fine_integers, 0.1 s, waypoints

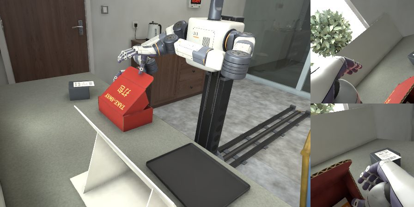R 576 -152 916, 72 36 -60, 56 -81 19, 30, tips 16 22 125, 22 71 126, 4 63 125, -12 66 122, -29 63 110. L 585 -37 1059, 47 -24 -85, -76 38 -53, 96, tips 15 12 123, 21 -106 124, 4 -106 125, -12 -107 122, -28 -104 102. Base. Camera 1142 823 1366, -58 -69 -44, -78 62 6
57624,-15228,91584,-25560,-9277,-13563,2960,1565,2215,12462,2190,7067,12619,415,6283,12457,-1247,6556,12191,-2910,6332,10968,58528,-3678,105945,-14547,23584,-6766,9600,1452,1210,12283,2143,-10567,12425,361,-10571,12528,-1222,-10697,12153,-2774,-10393,10246,0,0,0

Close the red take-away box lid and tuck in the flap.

55352,-16478,93457,-25598,-9136,-13485,6484,1484,535,12298,2085,8664,12499,415,8283,12508,-1242,8628,12182,-2893,8708,10972,58517,-3669,105921,-14654,23492,-6790,9600,1464,1228,12278,2076,-10615,12347,369,-10564,12509,-1217,-10715,12148,-2791,-10489,10221,57,1,0
